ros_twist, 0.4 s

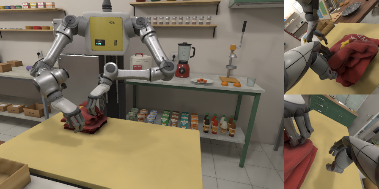R 645 -82 74, -12 7 -99, 49 87 0, 38, tips 14 24 134, 25 77 135, 6 77 135, -11 78 131. L 500 -14 91, 0 0 -100, -81 58 0, 53, tips 13 -16 134, 25 -85 136, 7 -85 136, -11 -87 131. Base. Camera 1389 186 472, -95 5 -31, 4 100 2

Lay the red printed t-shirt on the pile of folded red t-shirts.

right_twist: {linear: {x: 0.000, y: 0.000, z: 0.000}, angular: {x: 0.00, y: 0.00, z: 0.00}}
right_gripper: {position: 0.037}
right_thumb: {thumb_x: 0.000, thumb_y: 0.000, thumb_z: 0.000}
right_index: {index_x: 0.000, index_y: 0.000, index_z: 0.000}
right_middle: {middle_x: 0.000, middle_y: 0.000, middle_z: 0.000}
right_ring: {ring_x: 0.000, ring_y: 0.000, ring_z: 0.000}
left_twist: {linear: {x: -0.008, y: -0.011, z: 0.006}, angular: {x: 0.00, y: 0.00, z: 0.00}}
left_gripper: {position: 0.038}
left_thumb: {thumb_x: 0.003, thumb_y: -0.012, thumb_z: 0.000}
left_index: {index_x: 0.000, index_y: 0.016, index_z: -0.001}
left_middle: {middle_x: 0.000, middle_y: 0.013, middle_z: -0.001}
left_ring: {ring_x: 0.000, ring_y: 0.014, ring_z: 0.000}
cmd_vel: {linear: {x: 0.000, y: 0.000}, angular: {z: 0.000}}
